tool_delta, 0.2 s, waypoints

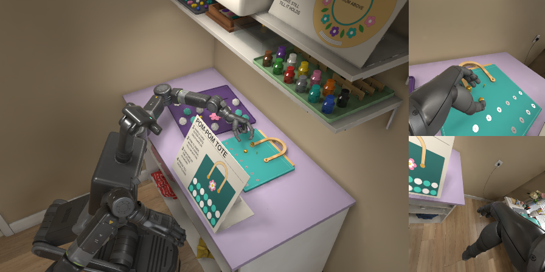R -156 1016 620, 0 100 0, 100 0 -6, 96, tips 15 -12 123, 21 106 124, 4 106 125, -13 107 122, -28 104 102. L 164 1179 1246, 18 64 -75, -97 0 -23, 42, tips 15 -20 124, 23 -78 126, 6 -77 125, -10 -40 66, -22 -39 60. Base. Camera 2060, -2 68 73, 100 3 0

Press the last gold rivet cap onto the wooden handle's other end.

R500500500 L500500500500500500495t500502500i500502500m500501500r500500500l500500500 B500500500
